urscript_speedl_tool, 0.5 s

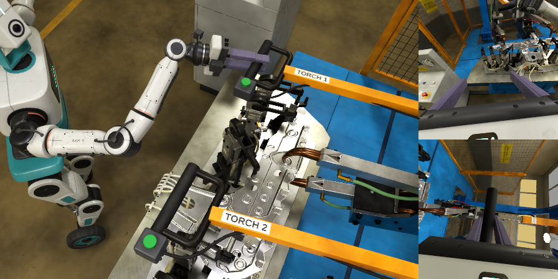R 197 844 767, 99 15 -1, 15 -99 -7, 29. L -343 852 1175, 77 60 -21, -30 5 -95, 128. Camera 2230, 4 86 51, 100 -5 0

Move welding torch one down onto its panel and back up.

speedl(in_tool([0.005, 0.073, -0.012, 0.00, 0.00, 0.00]), a=5) # right
rq_move(255) # right
speedl(in_tool([0.000, 0.000, 0.000, 0.00, 0.00, 0.00]), a=5) # left
rq_move(0) # left
